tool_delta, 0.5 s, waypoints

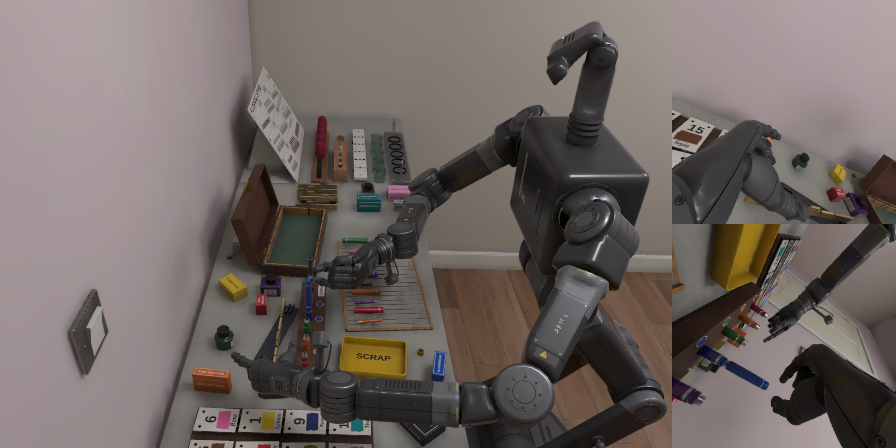R -24 812 1008, -100 5 1, -1 -3 -100, 11, tips 15 28 124, 15 65 126, 7 44 74, -10 41 66, -21 40 59. L -130 859 820, -24 34 91, 97 0 26, 71, tips 15 12 123, 15 -105 123, 6 -44 74, -10 -41 66, -21 -39 60. Base. Camera 980, 1 56 83, 100 -2 0

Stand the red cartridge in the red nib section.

R500499480500509513501t500500500i501500500m500500499r500500499l500500500 L527509503496497505480t500484500i500512502m500500500r500500500l500499498 B499500500
